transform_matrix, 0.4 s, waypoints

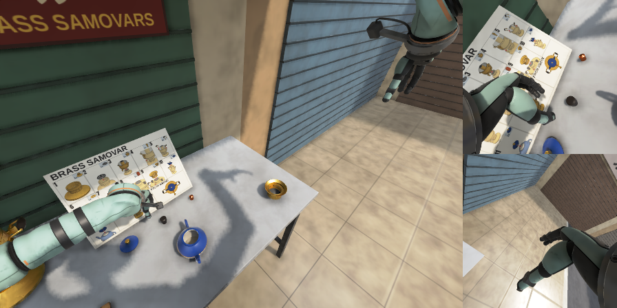R 520 -440 529, 1 0 -100, 50 -87 1, 81, tips 13 -10 103, 18 89 104, 3 90 105. L 552 237 114, -1 0 -100, -98 -18 1, 42, tips 13 -12 105, 20 -66 106, 5 -66 105. Base. Camera 133 -10 689, 77 -9 -63, -10 -99 1
right matrix: 0.866 0.500 0.006 0.520 0.500 -0.866 -0.003 -0.440 0.003 0.006 -1.000 0.529; gripper: 0.081; thumb: 0.013 -0.010 0.103; index: 0.018 0.089 0.104; middle: 0.003 0.090 0.105
left matrix: 0.183 -0.983 -0.012 0.552 -0.983 -0.183 0.002 0.237 -0.004 0.012 -1.000 0.114; gripper: 0.042; thumb: 0.013 -0.012 0.105; index: 0.020 -0.066 0.106; middle: 0.005 -0.066 0.105
base: 0.000 0.000 0.000

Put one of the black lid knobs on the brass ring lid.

right matrix: 0.864 0.503 0.005 0.520 0.503 -0.864 0.000 -0.441 0.004 0.003 -1.000 0.530
left matrix: 0.167 -0.986 -0.002 0.567 -0.986 -0.167 0.002 0.207 -0.002 0.002 -1.000 0.066; thumb: 0.013 -0.012 0.104; middle: 0.005 -0.067 0.106
